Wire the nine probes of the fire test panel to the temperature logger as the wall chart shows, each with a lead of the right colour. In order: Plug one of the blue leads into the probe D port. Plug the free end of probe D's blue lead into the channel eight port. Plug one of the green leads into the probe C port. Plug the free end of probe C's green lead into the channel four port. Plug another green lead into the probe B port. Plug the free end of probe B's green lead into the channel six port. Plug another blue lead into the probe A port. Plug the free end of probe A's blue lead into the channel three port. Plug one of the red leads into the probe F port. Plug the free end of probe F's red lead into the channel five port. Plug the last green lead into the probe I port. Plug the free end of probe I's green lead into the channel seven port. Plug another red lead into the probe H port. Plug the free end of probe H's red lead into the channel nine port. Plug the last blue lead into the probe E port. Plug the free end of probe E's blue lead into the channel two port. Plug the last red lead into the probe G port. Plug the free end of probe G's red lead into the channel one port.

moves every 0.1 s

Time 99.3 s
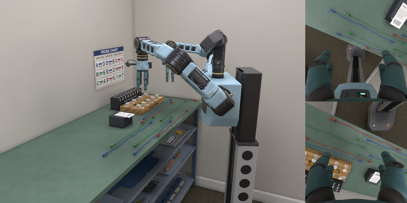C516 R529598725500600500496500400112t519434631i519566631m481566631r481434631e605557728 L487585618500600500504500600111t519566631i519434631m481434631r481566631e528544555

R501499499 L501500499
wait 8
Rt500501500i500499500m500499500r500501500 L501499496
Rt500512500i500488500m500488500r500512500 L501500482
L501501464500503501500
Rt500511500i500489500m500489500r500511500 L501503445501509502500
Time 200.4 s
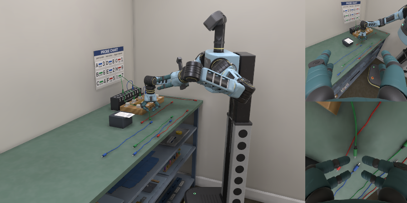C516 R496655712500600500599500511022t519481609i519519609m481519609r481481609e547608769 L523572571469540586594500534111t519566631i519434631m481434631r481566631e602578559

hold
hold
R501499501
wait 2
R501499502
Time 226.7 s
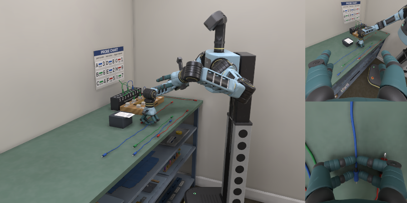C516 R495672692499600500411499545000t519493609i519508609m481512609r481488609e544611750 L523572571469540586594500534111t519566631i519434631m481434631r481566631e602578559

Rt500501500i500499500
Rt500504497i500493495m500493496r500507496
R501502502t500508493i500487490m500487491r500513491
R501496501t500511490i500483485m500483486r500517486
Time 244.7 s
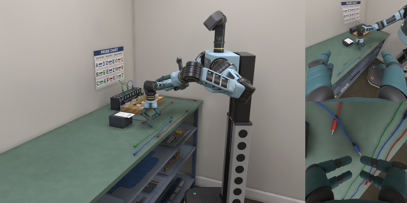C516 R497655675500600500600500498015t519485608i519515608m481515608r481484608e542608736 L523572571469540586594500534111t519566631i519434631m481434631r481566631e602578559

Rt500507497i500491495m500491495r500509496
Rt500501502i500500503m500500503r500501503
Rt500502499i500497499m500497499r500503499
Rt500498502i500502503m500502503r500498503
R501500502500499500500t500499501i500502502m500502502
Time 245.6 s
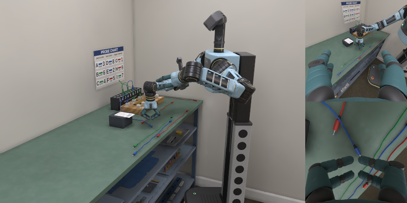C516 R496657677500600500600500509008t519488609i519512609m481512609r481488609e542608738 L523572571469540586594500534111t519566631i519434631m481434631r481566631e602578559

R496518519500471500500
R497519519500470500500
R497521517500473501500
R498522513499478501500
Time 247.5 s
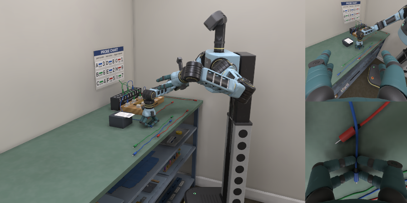C516 R494672684500600500586501552000t519493609i519509609m481512609r481488609e543610743 L523572571469540586594500534111t519566631i519434631m481434631r481566631e602578559

Rt500505501i500495501
Rt500505500
Rt500500499i500499500
R502505501t500504497i500493495m500493496r500507496
R502503501t500508493i500487490m500487491r500513491
R501497501t500511491i500484486m500483487r500517487
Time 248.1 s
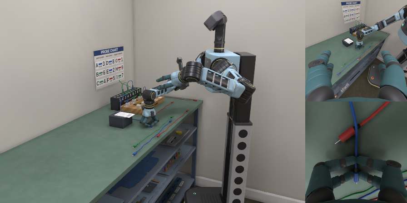C516 R494672684500600500586500552000t519494608i519507608m481511608r481489608e543610743 L523572571469540586594500534111t519566631i519434631m481434631r481566631e602578559

R502489501t500510492i500485487
R504480501i500486488m500485488r500515488
R505472503500500501500
R502465509501500504500
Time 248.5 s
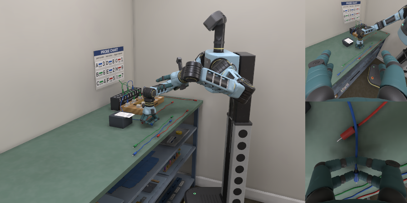C516 R495667684499600500586501552000t519495608i519506608m481510608r481490608e543609745 L523572571469540586594500534111t519566631i519434631m481434631r481566631e602578559

R496459516502501508500
R483456526503502513500
R470457534504504517500
R459460540505506520500e494486523
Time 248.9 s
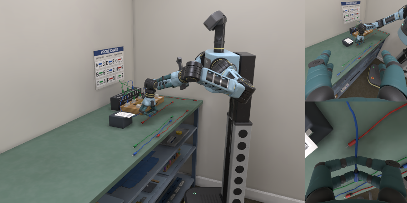C516 R490653691486599503586511550000t519495608i519506608m481510608r481490608e541606753 L523572571469540586594500534111t519566631i519434631m481434631r481566631e602578559

R454463543506508522500
R451466545507509522500
R451469547507509521500
R452471549508509520500
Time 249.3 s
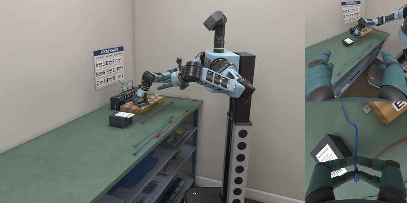C516 R473641706463592512586529543000t519495608i519506608m481510608r481490608e539601760 L523572571469540586594500534111t519566631i519434631m481434631r481566631e602578559

R454472552509509520500
R457474556511508519500
R460474558512508518500
R464475561513507516500
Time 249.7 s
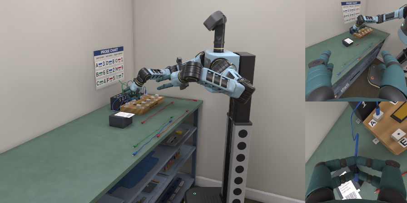C516 R457632724446580526582542539000t519495608i519506608m481510608r481490608e538596766 L523572571469540586594500534111t519566631i519434631m481434631r481566631e602578559

R466476563515506515500
R470477565517504514500
R472477567520502514500
R476476568523500513500
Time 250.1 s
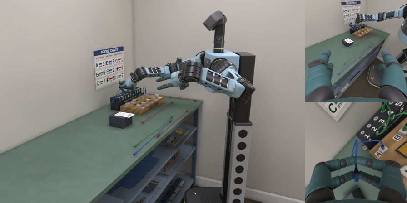C516 R445624745436565542577548543000t519495608i519506608m481510608r481490608e539591772 L523572571469540586594500534111t519566631i519434631m481434631r481566631e602578559

R479475569526497512500
R481475569531494510500
R483477570536491509500
R485486569541489506500
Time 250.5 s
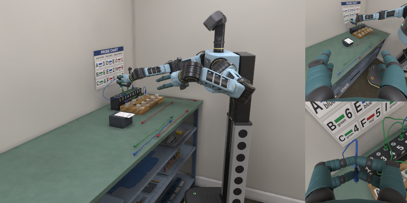C516 R437615768427539556568540562000t519495607i519506608m481510608r481490608e542588780 L523572571469540586594500534111t519566631i519434631m481434631r481566631e602578559

R487499567543488504500
R490518559539490501500
R493533549531493500500
R497537534521497499500
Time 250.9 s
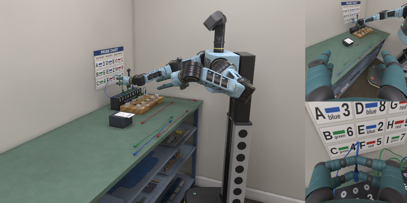C516 R432617789419511558559509580000t519495607i519506608m481510608r481490608e545589784 L523572571469540586594500534111t519566631i519434631m481434631r481566631e602578559

R500535520512498499500
R501528509
R502524504
R502514502
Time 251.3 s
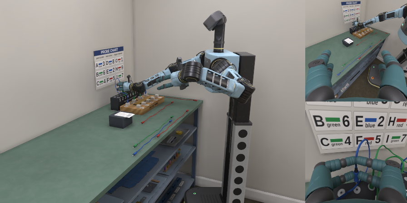C516 R432627794418505558558500582000t519495607i519506608m481510608r481490608e544593781 L523572571469541586594500534111t519566631i519434631m481434631r481566631e602578559

hold
hold
hold
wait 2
R501501500
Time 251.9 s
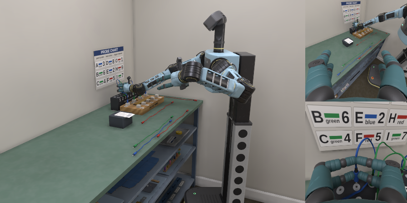C516 R432629794418505558558500582000t519495607i519506608m481510608r481490608e544594780 L523572571469540586594500534111t519566631i519434631m481434631r481566631e602578559

R502503500
R502506500
R502507501
R501507501
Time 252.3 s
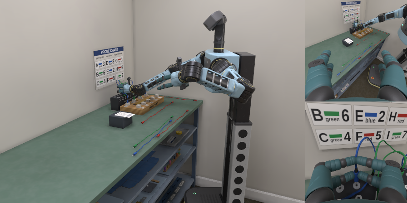C516 R432631794418505558558500582000t519495607i519506608m481510608r481490608e544595779 L523572571469540586594500534111t519566631i519434631m481434631r481566631e602578559

R501507501
R502507501
R502507501
R502508500
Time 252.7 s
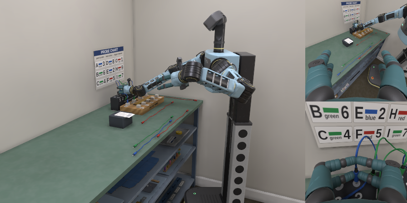C516 R432633794418505558558500582000t519495607i519506608m481510608r481490608e544596778 L523572571469540586594500534111t519566631i519434631m481434631r481566631e602578559

R501509501
R501510501
R501510501
R501511501
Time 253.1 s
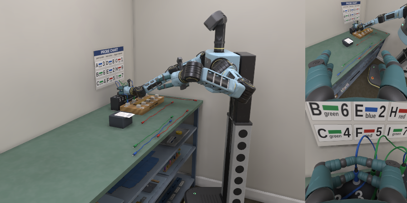C516 R432635794419505558558500582000t519495607i519506608m481510608r481490608e543597776 L523572571469540586594500534111t519566631i519434631m481434631r481566631e602578559

R501511501
hold
R500505501
R500502501
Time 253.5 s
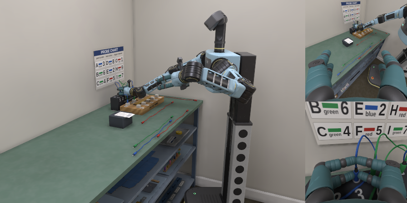C516 R432636794418506558558500582000t519495607i519506608m481510608r481490608e543597775 L523572571469540586594500534111t519566631i519434631m481434631r481566631e602578559

R500500501501500500500
R500499501
hold
R501499501
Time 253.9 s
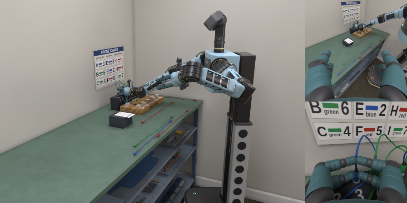C516 R432636794419506558558499582000t519495607i519506608m481510608r481490608e543597776 L523572571469540586594500534111t519566631i519434631m481434631r481566631e602578559

hold
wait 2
Rt500508493i500487489m500486489r500514489
Rt500502497i500494494m500492494r500508494
Rt500492500i500505499m500502499r500498499
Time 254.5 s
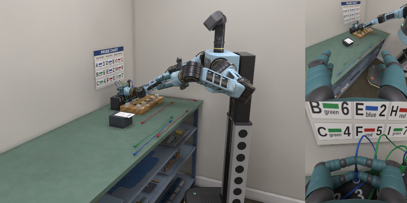C516 R432636794418505558558499582000t519495607i519506608m481510608r481490608e544597776 L523572571469540586594500534111t519566631i519434631m481434631r481566631e602578559

Rt500488501i500512501m500508501r500492501
Rt500487502i500513502m500508501r500491501
Rt500491502m500508502r500492502
Rt500496501i500504501m500503501r500496501
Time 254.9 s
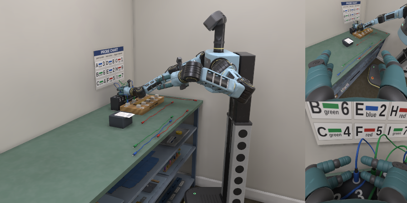C516 R432636794418505558558499582020t519482609i519518609m481518609r481482609e544597776 L523572571469540586594500534111t519566631i519434631m481434631r481566631e602578559

Rt500499500r500499500
R503499500t500501500
R507497496r500501500
R513494493
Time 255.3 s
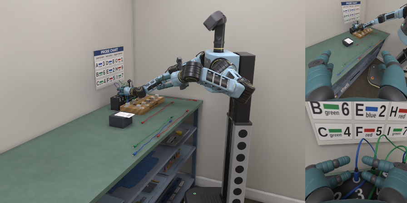C516 R433635793418505558558499582021t519481609i519519609m481519609r481481609e544597777 L523572571469540586594500534111t519566631i519434631m481434631r481566631e602578559

R518490489
R522485486
R526479483
R528470481498501500500
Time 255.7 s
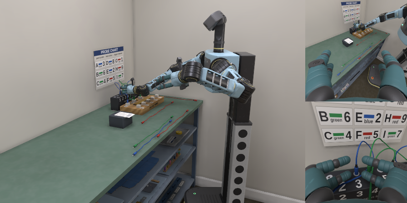C516 R441630788419506558558499582021t519482609i519519609m481519609r481482609e548595784 L523572571469540586594500533111t519566631i519434631m481434631r481566631e602578559

R526457480494501500500
R522450475487502501500
R521457462475502500500
R521472448465503499500
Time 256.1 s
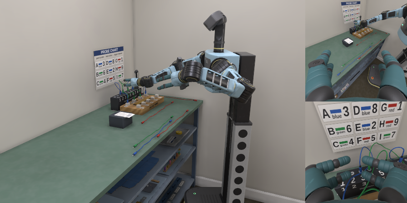C516 R449616778420517557559515579021t519482609i519519609m481519609r481482609e552589792 L523572571469540586594500533111t519566631i519434631m481434631r481566631e602578559

R522491436458503496500
R523505430456504494500
R525516428457505492500
R527521429459506490500
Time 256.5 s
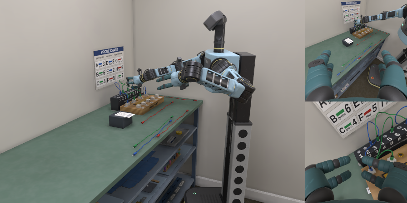C516 R457618754424548545565545561021t519482609i519519609m481519609r481482609e549591788 L523572571469540586594500534111t519566631i519434631m481434631r481566631e602578559

R528524430461508488500
R530525431462510485500
R531527432463514482500
R531529434464518480500
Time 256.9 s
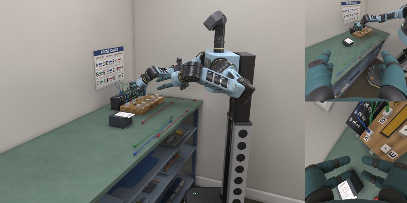C516 R467627731440575527579553530021t519482609i519519609m481519609r481482609e546597779 L523572571469541586594500534111t519566631i519434631m481434631r481566631e602578559

R529531437466524477500
R528534440469529474500
R528537443473532471500
R528539446478532471500
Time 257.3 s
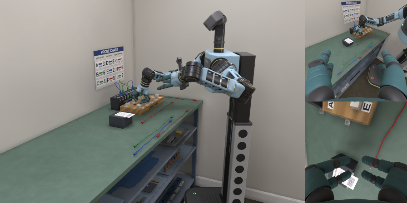C516 R477640711473596511595529484021t519482609i519519609m481519609r481482609e542604763 L523572571469541586594500534111t519566631i519434631m481434631r481566631e602578559

R529539451483528474500
R527536458487522479500
R521530471491514486500
R513523484495508492500
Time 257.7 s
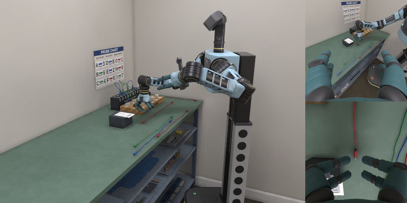C516 R485652697498600501591502459021t519482609i519519609m481519609r481482609e542608749 L523572571469540586594500534111t519566631i519434631m481434631r481566631e602578559

R506514494
R503507498
hold
hold
hold
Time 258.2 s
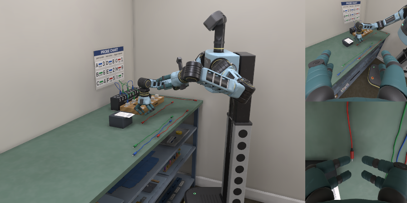C516 R486655695500600500590500457021t519482609i519519609m481519609r481482609e543609747 L523572571469540586594500534111t519566631i519434631m481434631r481566631e602578559

R500504509t500505500i500495500m500495500r500505500
R499510516
R498519519500501500500t500505500i500495500m500495500r500505500
R499526517t500501499i500498499m500498499r500502499
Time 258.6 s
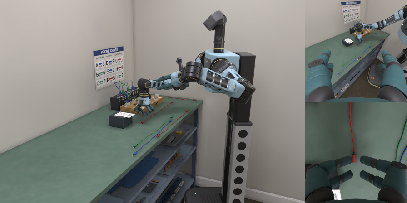C516 R486658699500600500590500457012t519486609i519514609m481515609r481486609e544610749 L523572571469540586594500534111t519566631i519434631m481434631r481566631e602578559

R500529511t500504497i500494496m500494496r500506496
R500528506t500501499i500498499m500498499r500502499
R501523502t500503498i500495497m500495497r500505497
R501519501t500498502i500502502m500502502r500498502
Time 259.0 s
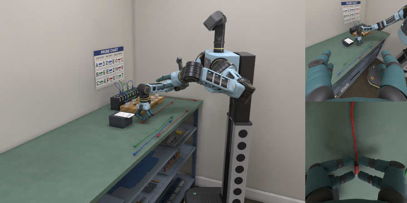C516 R485666702500600500590500457006t519489607i519511607m481511607r481489607e545612750 L523572571469540586594500534111t519566631i519434631m481434631r481566631e602578559

R501515501t500501500i500499500m500499500r500501500
R501512501t500499502i500502502m500502502r500498502
R501508501i500501502r500499502
Rm500501502
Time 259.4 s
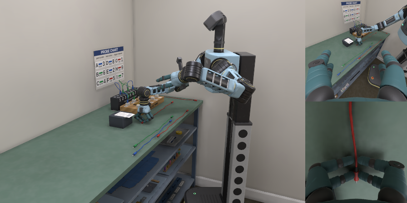C516 R485672702500600500590500457007t519488609i519511608m481512608r481489608e546613749 L523572571469540586594500534111t519566631i519434631m481434631r481566631e602578559

Rr500499502
Rm500500502r500499502
hold
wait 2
R501503501t500505501i500495501m500500501
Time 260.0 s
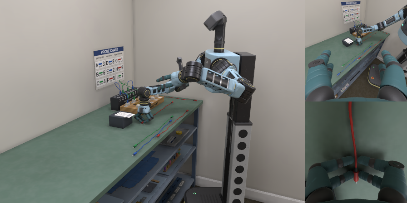C516 R485672702499600500590500457007t519488609i519511609m481512609r481488609e546613749 L523572571469540586594500534111t519566631i519434631m481434631r481566631e602578559

R501504501
Rt500505500i500495500
Rt500505500i500495500
Rt500505500i500495500
Rt500501500i500499500m500499500r500501500
R502504501t500504496i500493495m500492495r500508495
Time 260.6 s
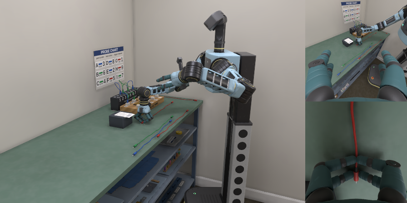C516 R485671702499600500590501457000t519494610i519508610m481512609r481487609e546613749 L523572571469540586594500534111t519566631i519434631m481434631r481566631e602578559

R502502501t500508493i500487489m500486490r500514490
R502496501t500511490i500483485m500483486r500517486
R502489501t500510491i500484486m500484487r500516487
R504483500t500510492i500485487m500485488
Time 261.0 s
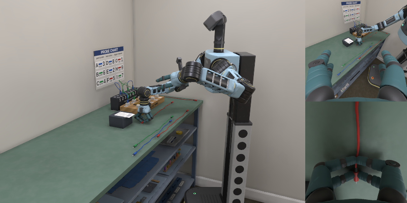C516 R485671702500600500590500457000t519494608i519506608m481510608r481489608e546613749 L523572571469541586594500534111t519566631i519434631m481434631r481566631e602578559

R507480501500499501500
R509478508504496504500
R509475516508492508500
R507465524513484513500
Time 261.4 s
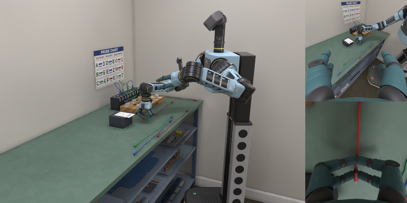C516 R487664703495600503592506460000t519494608i519506608m481510608r481489608e547613754 L523572571469540586594500534111t519566631i519434631m481434631r481566631e602578559

R503456529517476517500
R499449532520470519500
R495448534524467520500
R490454539529469520500
